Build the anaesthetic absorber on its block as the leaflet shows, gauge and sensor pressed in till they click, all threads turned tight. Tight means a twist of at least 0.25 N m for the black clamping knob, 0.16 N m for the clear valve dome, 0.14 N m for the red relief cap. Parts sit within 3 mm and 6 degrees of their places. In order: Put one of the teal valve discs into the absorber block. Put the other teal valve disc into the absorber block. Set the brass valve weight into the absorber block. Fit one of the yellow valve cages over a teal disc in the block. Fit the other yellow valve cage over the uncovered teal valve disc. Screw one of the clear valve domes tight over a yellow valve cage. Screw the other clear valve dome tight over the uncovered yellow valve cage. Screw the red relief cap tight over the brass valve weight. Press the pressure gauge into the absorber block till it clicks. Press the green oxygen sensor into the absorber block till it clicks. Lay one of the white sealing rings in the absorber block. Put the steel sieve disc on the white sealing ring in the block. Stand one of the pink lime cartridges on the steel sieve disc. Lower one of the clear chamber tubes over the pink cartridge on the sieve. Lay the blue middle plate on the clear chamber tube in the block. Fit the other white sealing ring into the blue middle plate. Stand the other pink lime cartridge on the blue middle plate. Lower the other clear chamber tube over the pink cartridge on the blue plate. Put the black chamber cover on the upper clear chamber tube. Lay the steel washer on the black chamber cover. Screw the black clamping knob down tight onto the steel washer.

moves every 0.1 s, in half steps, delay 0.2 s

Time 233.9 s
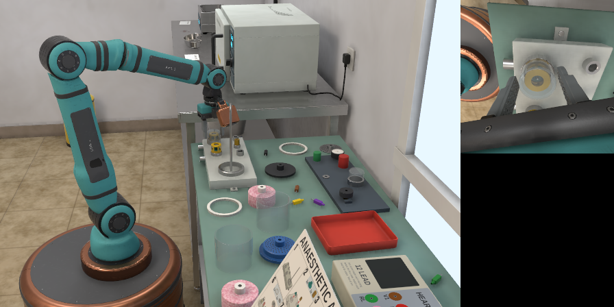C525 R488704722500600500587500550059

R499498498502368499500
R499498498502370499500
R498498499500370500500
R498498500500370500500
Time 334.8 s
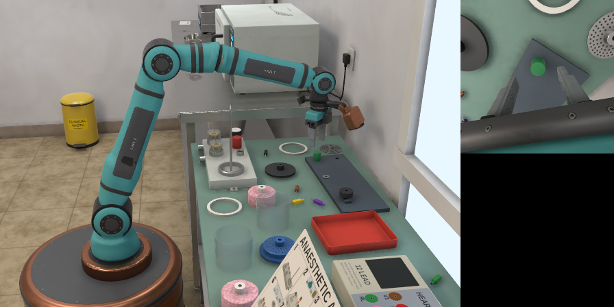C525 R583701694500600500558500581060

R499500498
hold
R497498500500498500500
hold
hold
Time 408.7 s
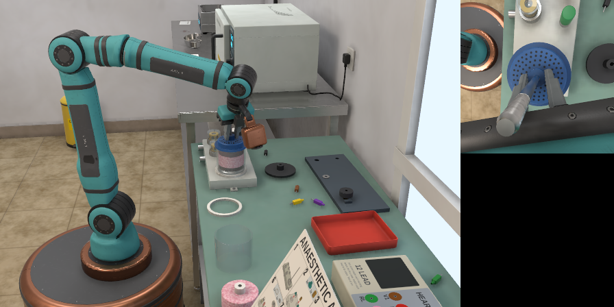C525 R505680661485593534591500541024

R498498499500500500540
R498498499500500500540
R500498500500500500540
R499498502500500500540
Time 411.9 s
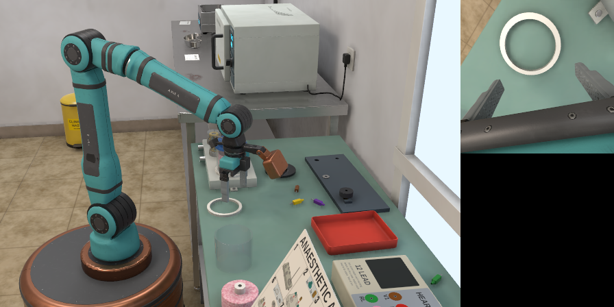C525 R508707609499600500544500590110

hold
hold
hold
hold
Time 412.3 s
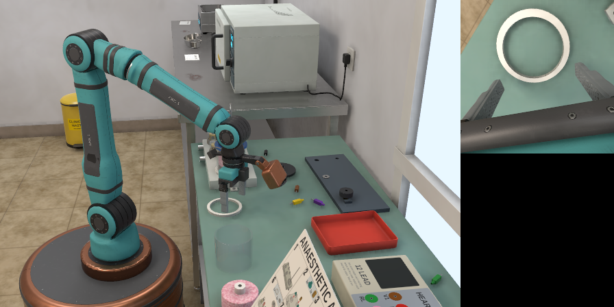C525 R508713609500600500543500590110

R499510503
R497520504
R497528504
R498526501
R496520502
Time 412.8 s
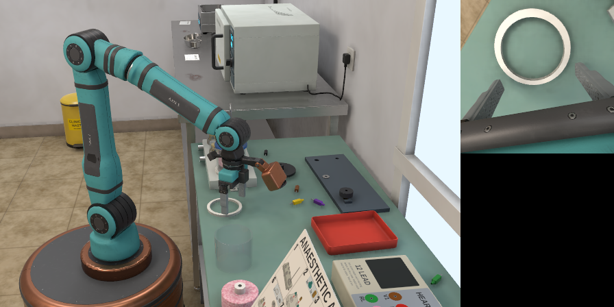C525 R508715609500600500544500590110

R495514503
R489508505
R486504507
R486500507
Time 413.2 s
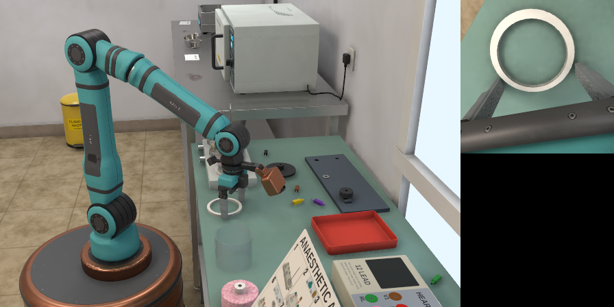C525 R507719609500600500544500590110

R487498506
hold
hold
hold
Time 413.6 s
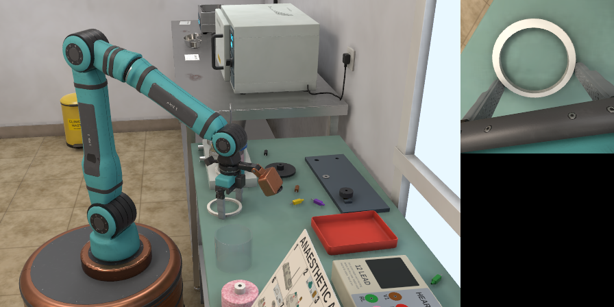C525 R505720610500600500544500590110

R499498503500500500497
hold
R498498501500500500497
hold
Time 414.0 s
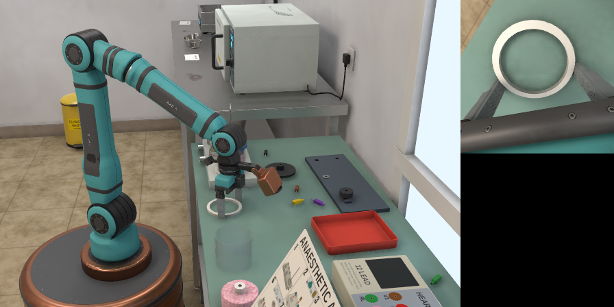C525 R505720610500600500544500590107

R498498501500500500497
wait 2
R498476501
R499450503
R501416511
R503394521501500502500
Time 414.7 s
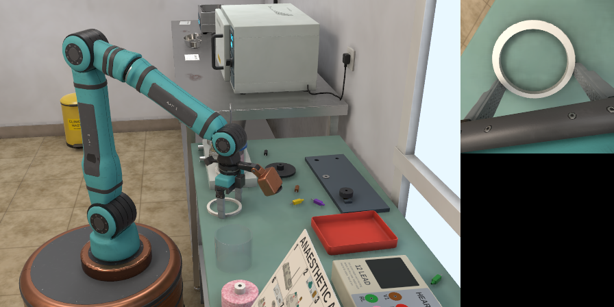C525 R505719610500600500544500590106

R507380532502500504500
R508374540503500505500
R509374547504500509500
R510374548504500509500
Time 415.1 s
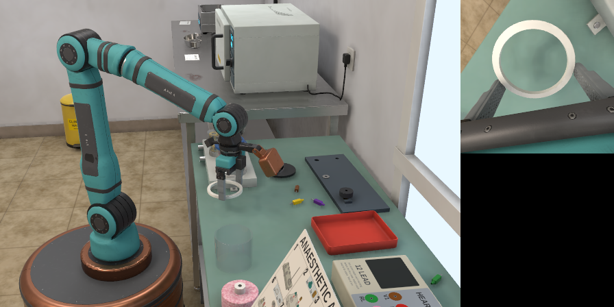C525 R506702613499600500543500590106

R509376551505500511500
R509376554505500511500
R508378556505500511500
R509378558507500510500
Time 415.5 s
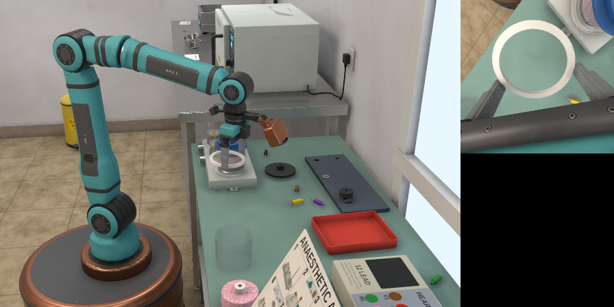C525 R508680622494600502543500590106

R508382565507500510500
R507386571505500511500
R505396580505500511500
R502406591505500509500
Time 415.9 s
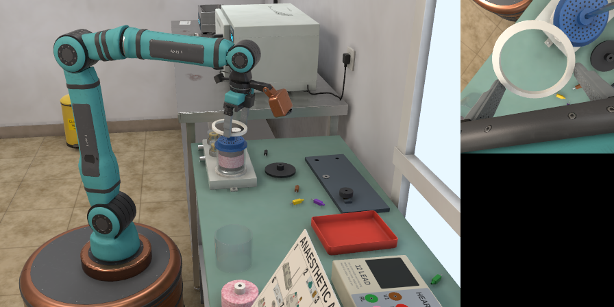C525 R509661630489599505543500590106

R498428596504500507500
R496454592503500505500
R495490577
R496520558
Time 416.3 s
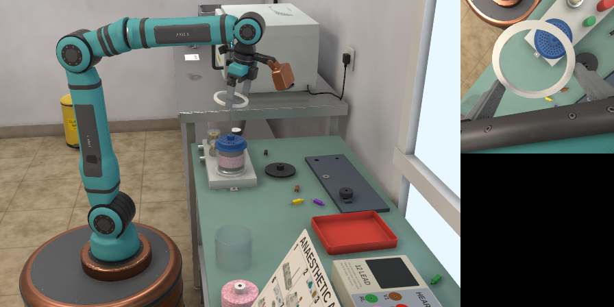C525 R510642647483598508543501590106

R498536535
R498538517
R498526505
hold
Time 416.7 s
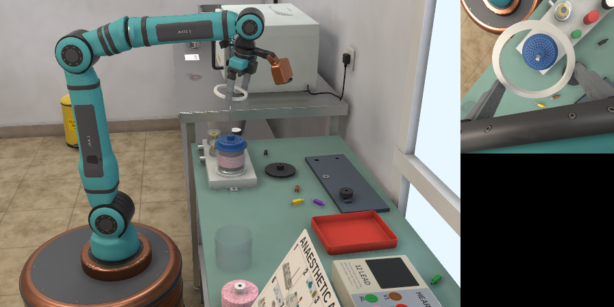C525 R510643658481598508543501590106

hold
hold
R497520499
R497544499
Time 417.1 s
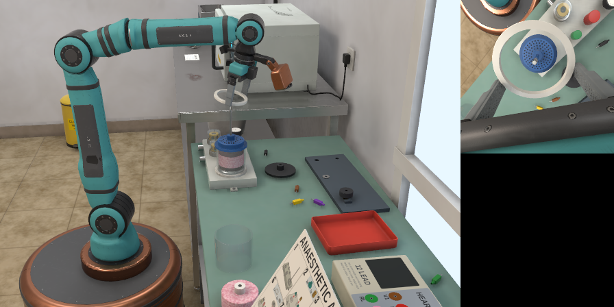C525 R510647659481598509543500590106

R497574499
R497592499
R498602501
R498604501
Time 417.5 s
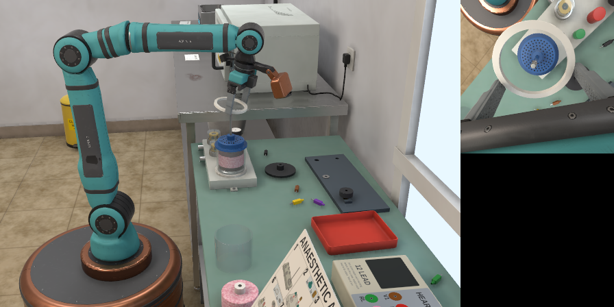C525 R510653659481598509543500590106

R498592501
R497578499
R497558499
R497542499
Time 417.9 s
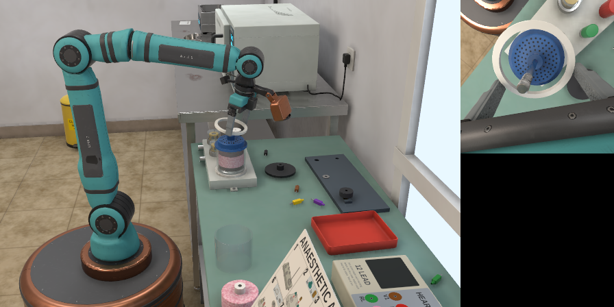C525 R510674659481598509543500590106

R498532501
R498528501
R498524501
R498522501
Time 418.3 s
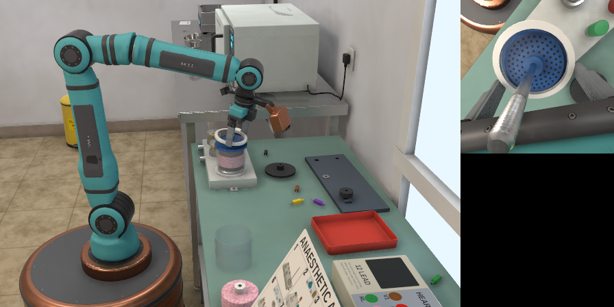C525 R510681659481598509543500590106

hold
R499506498
hold
hold
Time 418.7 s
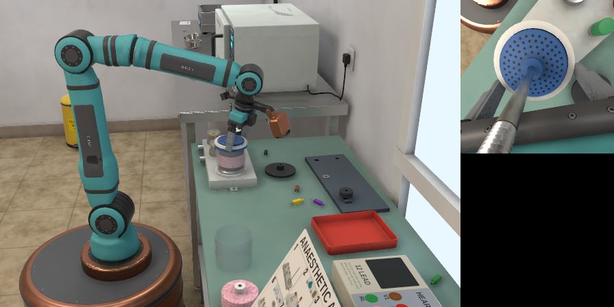C525 R510685659481598509543500590106

R498498501
R498498501500500500504
hold
hold
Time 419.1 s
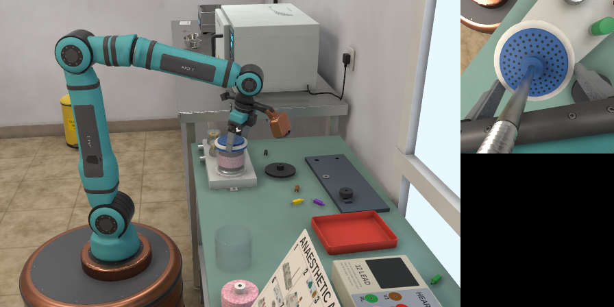C525 R510686659481598509543500590108

hold
R498494501
R500482500
R504466500
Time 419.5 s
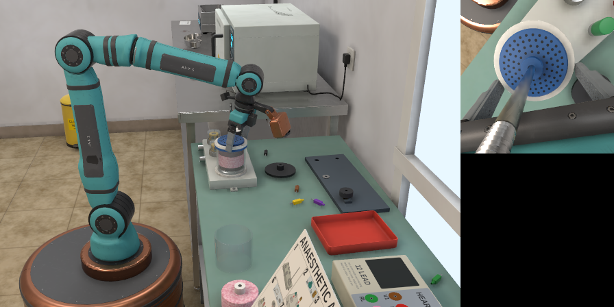C525 R510686659481598509543500590109

R525452500
R546442501
R568438500
R575438497
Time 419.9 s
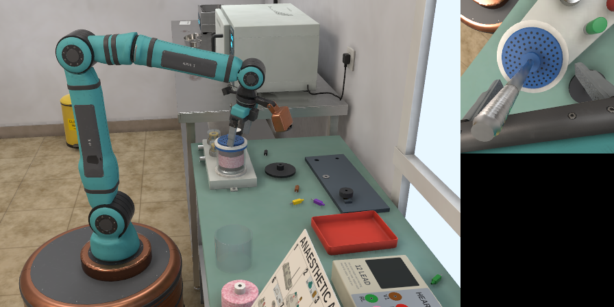C525 R511681659481598509543500590109

R570444483
R559454462
R539472423
R521488390501498497500
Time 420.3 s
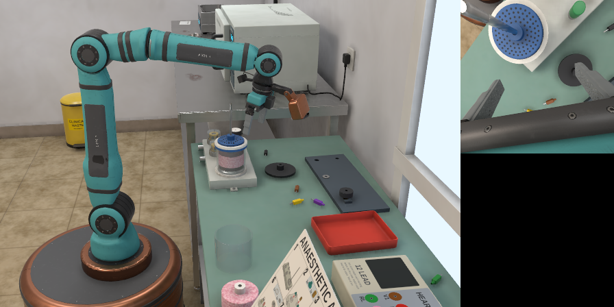C525 R524671658481598509543500590109

R504502360500496496500
R490510347497494495500
R484516342497492495500
R481520340495492494500
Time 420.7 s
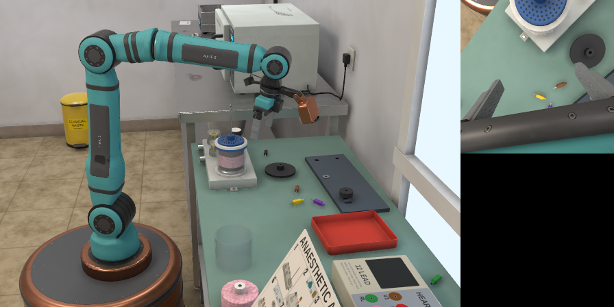C525 R529668638482598509542499591109

R480522339495490494500
R479522340495490494500
R479522341495490494500
R478522340497490493500
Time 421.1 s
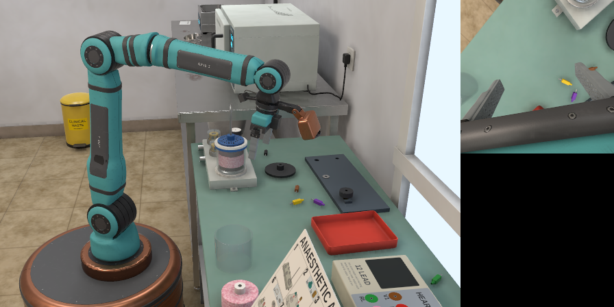C525 R526671609486599507537499593109

R478524340495490493500
R477524341495488493500
R478526342495488493500
R477526343495490491500
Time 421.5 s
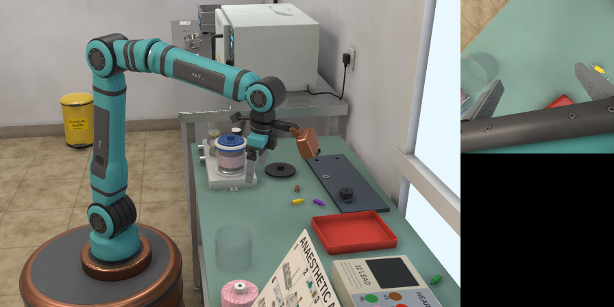C525 R524675584489599505533499595109

R477528342495490491500
R476528344496490493500
R476528345496490493500
R477528345496490493500
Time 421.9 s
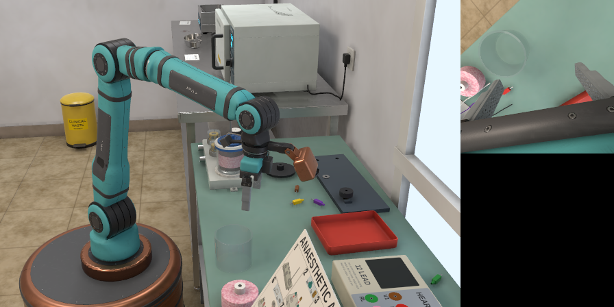C525 R519681553494600502526499597109

R476530345496490493500
R477534347497492495500
R478538359497494497500
R482542377
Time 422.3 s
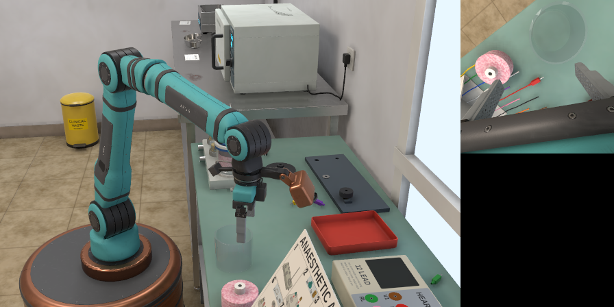C525 R516685528498600501520499598109

R486548405498498498500
R489552431
R493548459
R494538479
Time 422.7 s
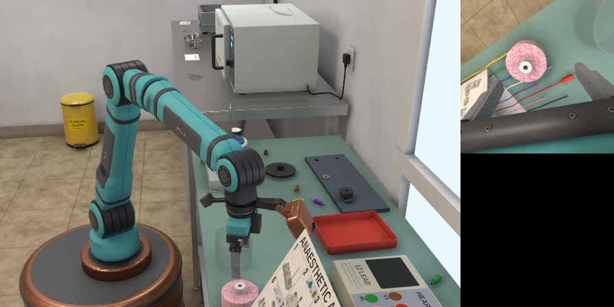C525 R513694504500600501518500598109

R497522494
hold
hold
hold
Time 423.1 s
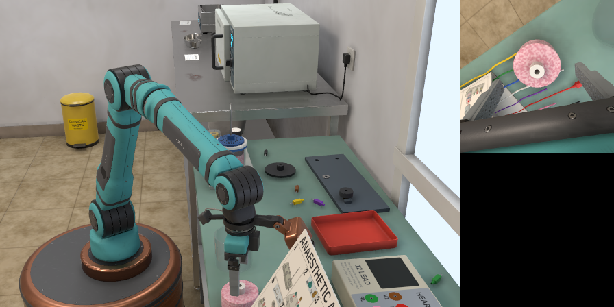C525 R512701500500600500518500598109

hold
hold
hold
R499496504
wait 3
R500516500500498500497
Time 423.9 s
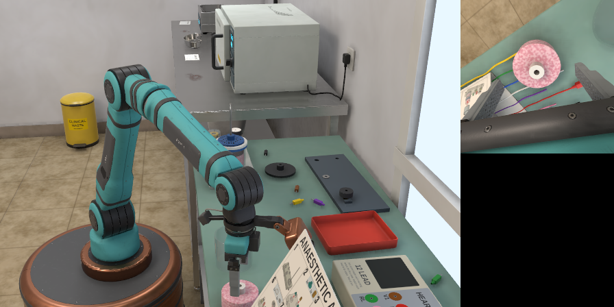C525 R512701500500600500518500598109

R500534500
R500544500500500500497
R500538500
R498522502500500500497
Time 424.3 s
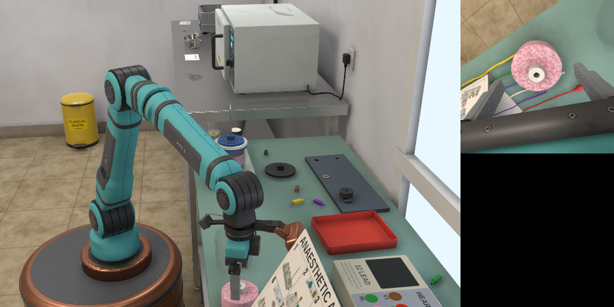C525 R512705500500600500517500599103

R498508502
R498498502500500500497
hold
R498496502500500498497
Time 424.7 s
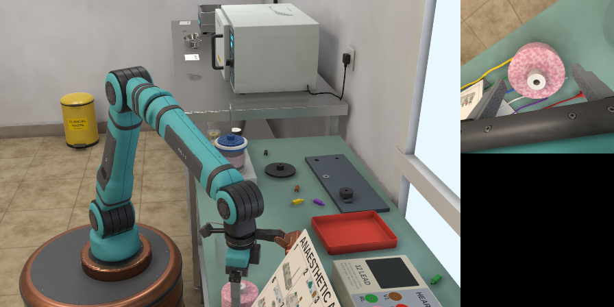C525 R512710500500600500517500599097

hold
R498496502500500500497
hold
R500498500500500500497
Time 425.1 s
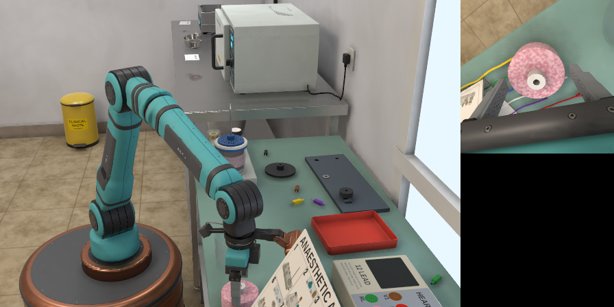C525 R512709500500600500517500599091

hold
R498496502500500500497
hold
R498496502500500500460
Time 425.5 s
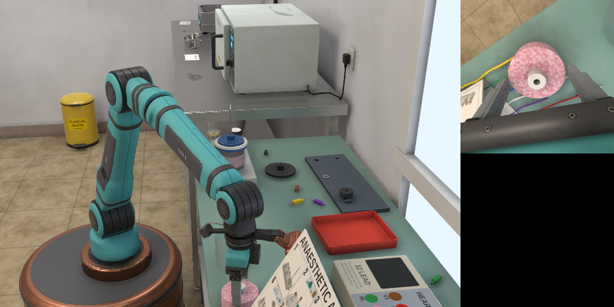C525 R512710499500600500517500599085

R498496500500500500460
R498496500500500500460
R498496502500500500476
hold
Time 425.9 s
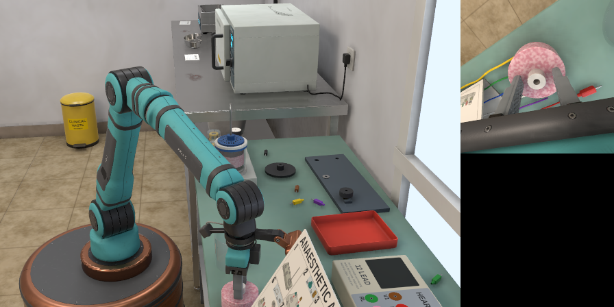C525 R512709499500600501517500599045

hold
hold
R498498502500500498496
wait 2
R498498502500500500500
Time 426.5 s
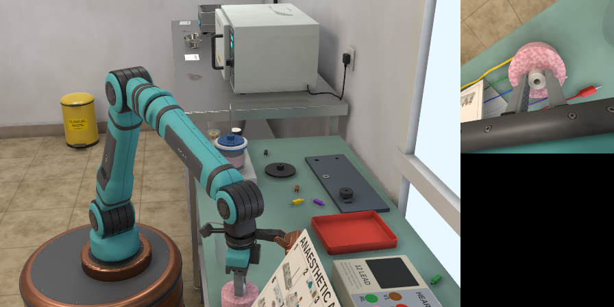C525 R512709500500600500517500599024

hold
R498486502
R499466504
R499434516
R496404537
R497388563
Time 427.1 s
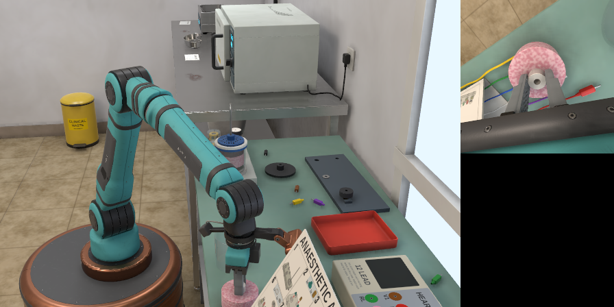C525 R512708500500600500517500599024

R495382588
R494390607
R494400619
R493410627
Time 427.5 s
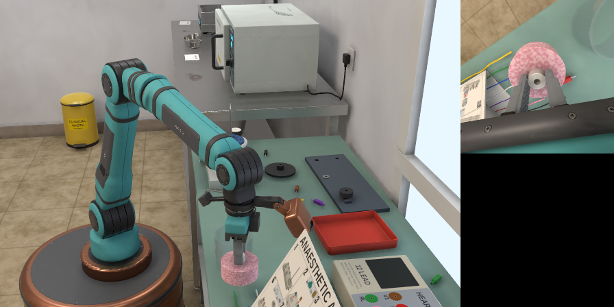C525 R512691509500600500517500599024

R493416635500502500500
R492422641
R493426645
R492430648
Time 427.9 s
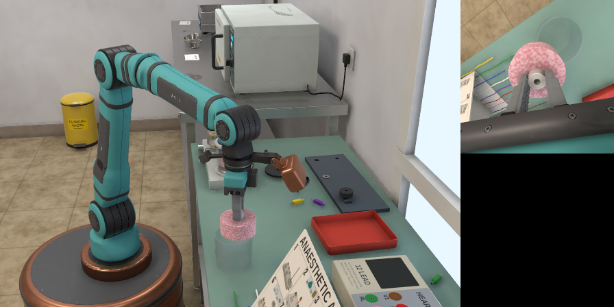C525 R511676528500600500517500599024

R492434650
R490436650
R492438650
R492438650
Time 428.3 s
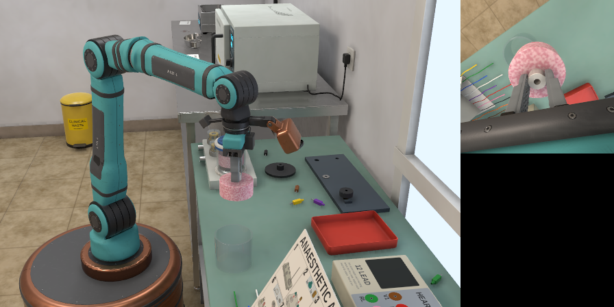C525 R510662556500600499518501598024

R493438652
R491438652
R491440652
R491442654
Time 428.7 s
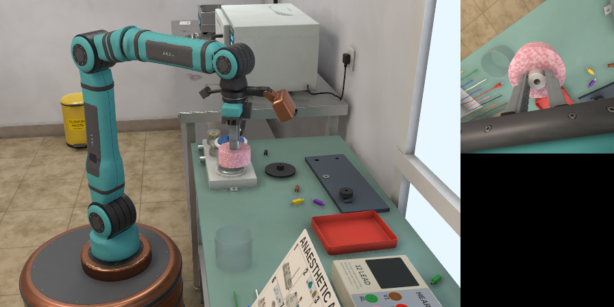C525 R509652583500600499518501598024

R493444654502502500500
R493446654
R491448654
R492452654
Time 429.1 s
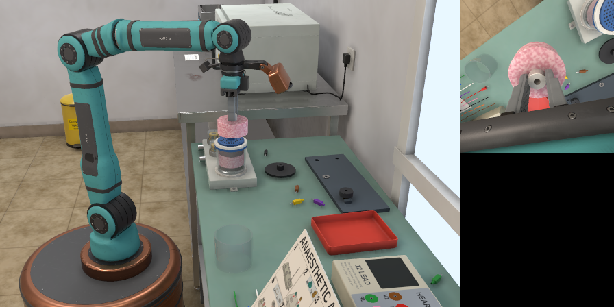C525 R507642610500600499518501598024

R492454652
R493462646
R493474634
R495494613
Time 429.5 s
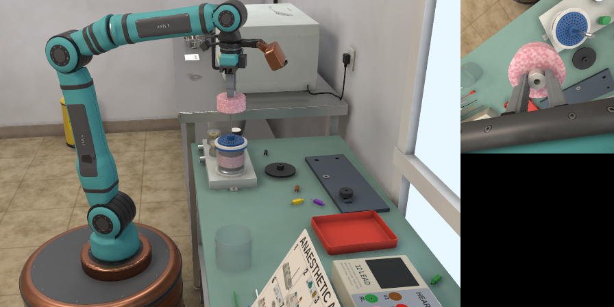C525 R506633637500600499519501598024

R496520586
R497536558
R498540531
R498530513
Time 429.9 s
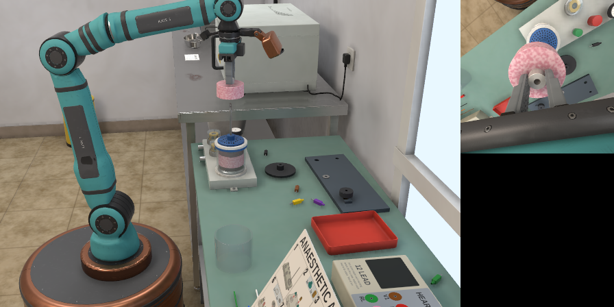C525 R505632657500600500518500598024

R498516502
hold
hold
hold
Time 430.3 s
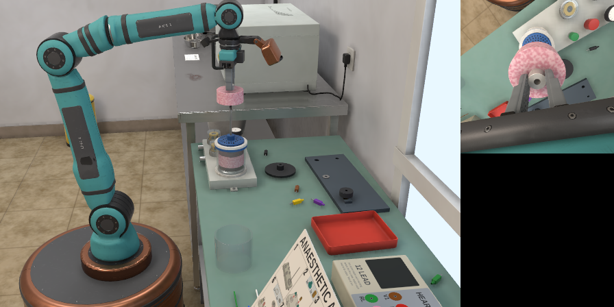C525 R505638661500600500519500598024

hold
hold
hold
R498498498
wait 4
R498500500
R498504500
R498508500
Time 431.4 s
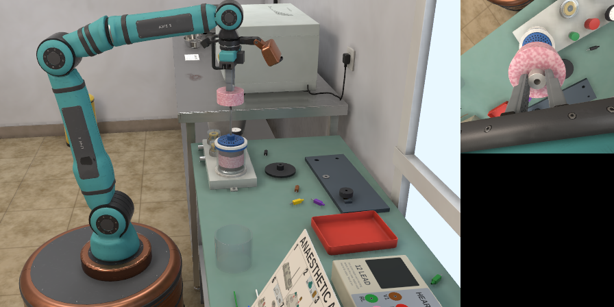C525 R505638661500600500519500598024

R498510500
R498510500
R498508500
hold
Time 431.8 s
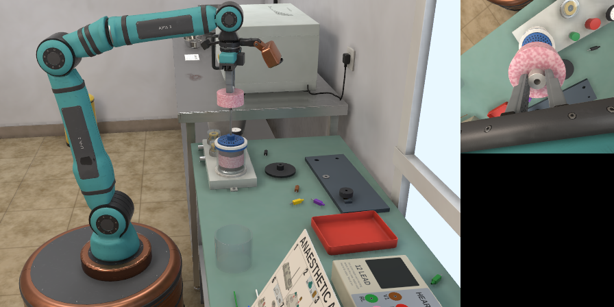C525 R505640661500600500519500598024

hold
hold
R498520500
R498548500
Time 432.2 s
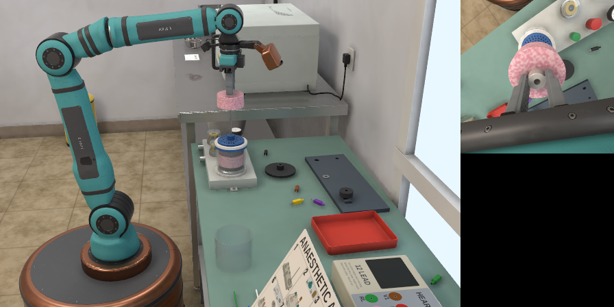C525 R505641661500600500519500598024

R498578500
R498592500
R498590500
R498576500
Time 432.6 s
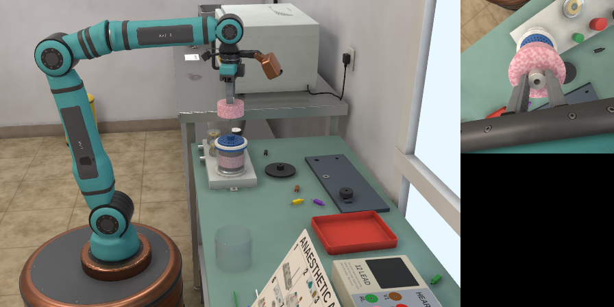C525 R505651661500600500519500598024

R498556498
R498538498
R498524500
R498512500
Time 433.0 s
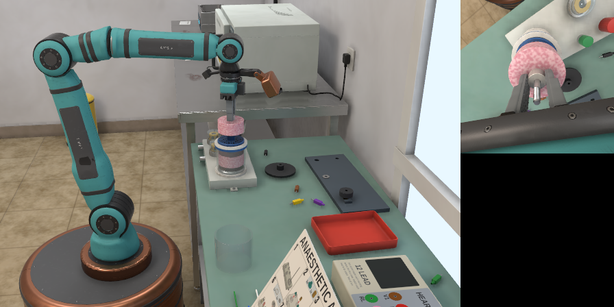C525 R505665661500600500519500598024

hold
hold
hold
R498500500500500500540
R498500500500500500540
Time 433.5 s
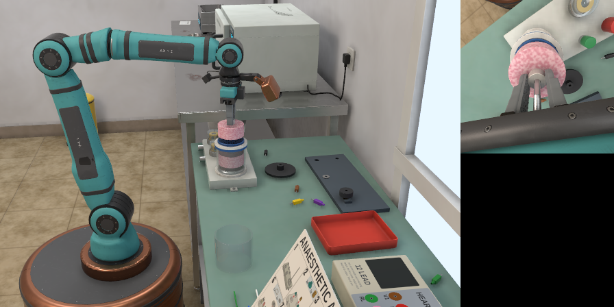C525 R505667661500600500519500598024

R498498500500500500540
R498498500500500500540
R498498500500500500540
R498498500500500500522
